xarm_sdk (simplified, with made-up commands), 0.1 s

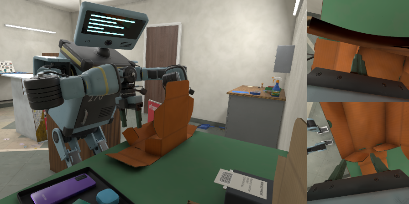R 434 -122 98, 17 1 -99, 99 3 17, 72. L 544 106 82, 30 0 -95, 1 -100 0, 0. Base. Camera 962 -710 358, -57 80 -20, 81 59 4
right.set_servo_cartesian([434.0, -121.5, 98.0, 170.2, -0.4, 91.6])
right.set_gripper_position(558)
left.set_servo_cartesian([544.0, 106.0, 82.3, 179.8, -17.7, 0.9])
left.set_gripper_position(0)
base.move(0.0, 0.0, 0.0)

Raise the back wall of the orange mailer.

right.set_servo_cartesian([444.1, -128.0, 93.2, 170.5, -0.3, 91.7])
left.set_servo_cartesian([546.9, 107.2, 76.2, 179.9, -17.6, 0.9])
left.set_gripper_position(3)
base.move(0.0, 0.2, 0.0)
